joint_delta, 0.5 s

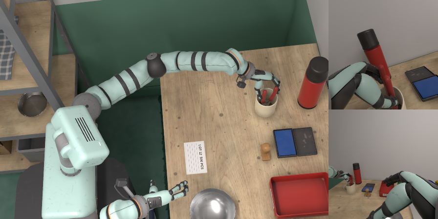R joints 2 124 60 135 111 -57 131, 373 -106 334, 26 71 -65, 96 -23 14, 81, tips 13 -10 103, 18 89 104, 3 90 105. L joints 81 53 -39 63 86 -70 63, 742 262 141, 20 -42 -88, -97 -24 -10, 46, tips 14 -9 105, 17 -70 106, 3 -66 106. Torso joints 193. Camera 457 -588 1719, -5 46 -88, 99 -7 -9

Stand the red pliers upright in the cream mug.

R499501500500499501500500 L494499500500498505497487t500501500i500499500m500499500
